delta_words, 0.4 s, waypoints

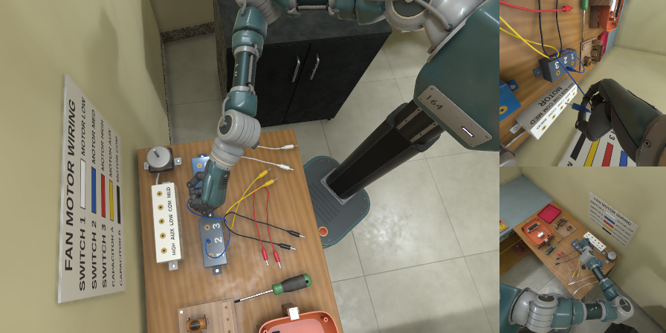R -105 718 163, -80 58 -15, 31 19 -93, 1, tips 17 35 106, 20 56 108, 7 45 63, -10 43 56, -22 42 51. Base. Camera 865, 5 94 33, 100 -6 0

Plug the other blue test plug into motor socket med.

R left 69 down 6 away 13 tipnear 10 cw 14 tipleft 7 close 1t502512494i501490495m500499501r500500500l501499501 B500500500
